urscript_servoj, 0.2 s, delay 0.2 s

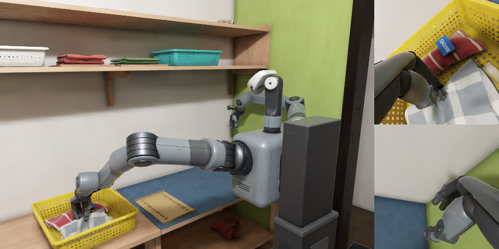R joints 99 77 -97 62 -88 60 -148, 701 -419 275, 0 0 -100, 91 -42 0, 45, tips 17 16 124, 26 78 124, 6 78 125, -15 78 121. L joints 72 108 -106 97 97 -19 14, 501 610 61, -1 -1 -100, -99 -17 1, 0, tips 16 -37 124, 24 -52 125, 6 -51 126, -13 -47 121. Torso joints 607. Base. Camera -601 804 663, 82 -53 -20, -55 -84 -2
servoj([1.7300, 1.3432, -1.6940, 1.0742, -1.5373, 1.0445, -2.5820]) # right
rq_move(135) # right
set_thumb([0.017, 0.016, 0.124]) # right
set_index([0.026, 0.078, 0.124]) # right
set_middle([0.006, 0.078, 0.125]) # right
set_ring([-0.015, 0.078, 0.121]) # right
servoj([1.2605, 1.8785, -1.8569, 1.6907, 1.6870, -0.3385, 0.2421]) # left
rq_move(255) # left
set_thumb([0.016, -0.037, 0.124]) # left
set_index([0.024, -0.052, 0.125]) # left
set_middle([0.006, -0.051, 0.126]) # left
set_ring([-0.013, -0.047, 0.121]) # left
set_torso([0.607])
set_base([0.000, 0.000, 0.0000])

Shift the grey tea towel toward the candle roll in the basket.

servoj([1.7288, 1.3425, -1.6942, 1.0734, -1.5369, 1.0434, -2.5823]) # right
set_index([0.027, 0.078, 0.125]) # right
servoj([1.3592, 1.8236, -1.9769, 1.6375, 1.7173, -0.3158, 0.2284]) # left
set_thumb([0.019, -0.057, 0.117]) # left
set_index([0.023, -0.040, 0.121]) # left
set_middle([0.006, -0.043, 0.122]) # left
set_ring([-0.012, -0.048, 0.121]) # left
set_base([0.000, 0.000, 0.0002])
